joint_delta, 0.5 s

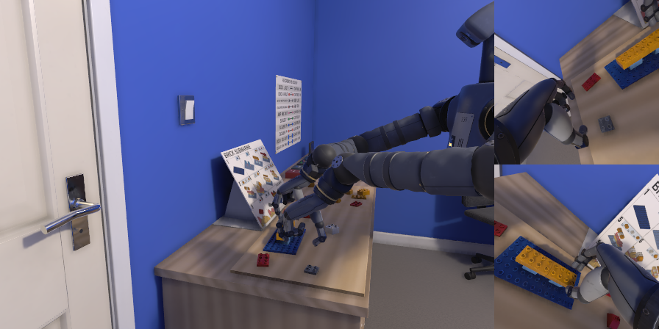R joints 66 14 -79 88 30 -86 78, 592 5 75, 0 0 -100, 99 -13 0, 37, tips 15 20 125, 22 72 126, 7 73 125, -10 43 56, -22 41 51. L joints 72 62 -87 113 46 -58 58, 541 256 93, 0 0 -100, -100 9 0, 38, tips 15 -10 115, 15 -83 115, 6 -44 74, -10 -40 66, -21 -39 59. Torso joints 667. Base. Camera 496 1068 440, 21 -96 -18, -98 -21 -1

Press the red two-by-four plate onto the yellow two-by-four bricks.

R487663548611516417579510t500495500i500506500m500505500r500499508l501498507 L474298496266439479593480t501483494i502515496m500500496r500500497l501499496 B500500500
